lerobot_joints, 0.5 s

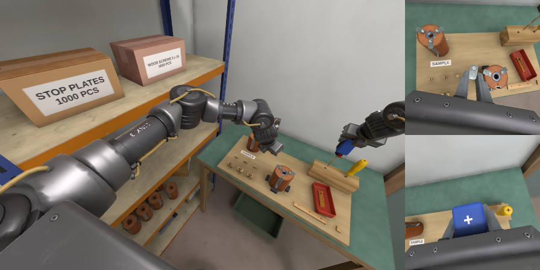R joints 95 25 -107 50 -54 -8 126, 808 -347 284, 56 -10 -82, -17 -99 1, 42. L joints 89 0 -102 68 -50 -16 123, 684 -57 222, 47 -29 -83, -52 -85 0, 15. Torso joints 926. Base. Camera 128 35 740, 67 31 -67, 41 -91 0
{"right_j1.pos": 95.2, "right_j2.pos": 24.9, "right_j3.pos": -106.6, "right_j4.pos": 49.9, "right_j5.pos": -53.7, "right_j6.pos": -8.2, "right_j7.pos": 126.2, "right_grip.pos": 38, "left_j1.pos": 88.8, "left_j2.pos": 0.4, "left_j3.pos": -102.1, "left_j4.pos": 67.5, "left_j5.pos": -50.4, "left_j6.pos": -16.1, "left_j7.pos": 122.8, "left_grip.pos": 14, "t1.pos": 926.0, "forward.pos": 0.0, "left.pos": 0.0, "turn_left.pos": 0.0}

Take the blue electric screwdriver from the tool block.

{"right_j1.pos": 98.8, "right_j2.pos": 42.2, "right_j3.pos": -109.0, "right_j4.pos": 79.5, "right_j5.pos": -43.4, "right_j6.pos": 2.5, "right_j7.pos": 101.8, "right_grip.pos": 29, "left_j1.pos": 84.4, "left_j2.pos": -9.7, "left_j3.pos": -101.1, "left_j4.pos": 65.6, "left_j5.pos": -58.3, "left_j6.pos": -28.5, "left_j7.pos": 141.6, "left_grip.pos": 0, "t1.pos": 925.3, "forward.pos": 0.0, "left.pos": 0.0, "turn_left.pos": 0.0}
